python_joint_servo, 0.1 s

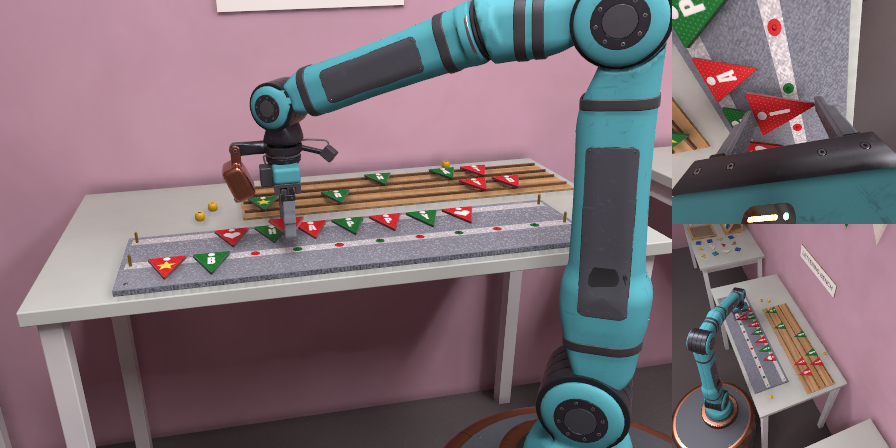R joints -41 -2 112 0 70 -36, 479 363 66, 0 0 -100, -97 23 0, 82. Camera -554 694 499, 86 -36 -38, -39 -92 -3
arm.servo_j([-0.717, -0.041, 1.960, -0.006, 1.222, -0.620])
arm.gripper.move(0.082)

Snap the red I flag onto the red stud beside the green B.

arm.servo_j([-0.818, 0.008, 1.924, 0.003, 1.208, -0.524])
arm.gripper.move(0.072)
